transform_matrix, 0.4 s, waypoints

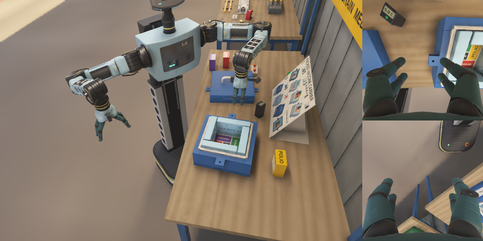R 306 -467 263, 0 0 -100, 0 100 0, 112, tips 19 -66 131, 19 66 131, -19 66 131, -19 -66 131. L 420 160 198, 1 0 -100, 66 -75 1, 66, tips 19 41 131, 19 -41 131, -19 -41 131, -19 41 131. Base. Camera 1110 -527 991, -64 32 -70, 52 85 -10
right matrix: -1.000 -0.001 -0.002 0.306 -0.001 1.000 0.004 -0.467 0.002 0.004 -1.000 0.263; gripper: 0.112; thumb: 0.019 -0.066 0.131; index: 0.019 0.066 0.131; middle: -0.019 0.066 0.131; ring: -0.019 -0.066 0.131
left matrix: 0.754 0.656 0.006 0.420 0.656 -0.754 -0.004 0.160 0.002 0.007 -1.000 0.198; gripper: 0.066; thumb: 0.019 0.041 0.131; index: 0.019 -0.041 0.131; middle: -0.019 -0.041 0.131; ring: -0.019 0.041 0.131
base: 0.000 0.000 0.000

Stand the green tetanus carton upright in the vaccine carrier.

right matrix: -1.000 0.000 -0.002 0.306 0.000 1.000 0.002 -0.467 0.002 0.002 -1.000 0.262
left matrix: 0.732 0.681 -0.002 0.383 0.681 -0.732 0.001 0.321 -0.001 -0.002 -1.000 0.198; thumb: 0.019 0.042 0.131; index: 0.019 -0.042 0.131; ring: -0.019 0.042 0.131
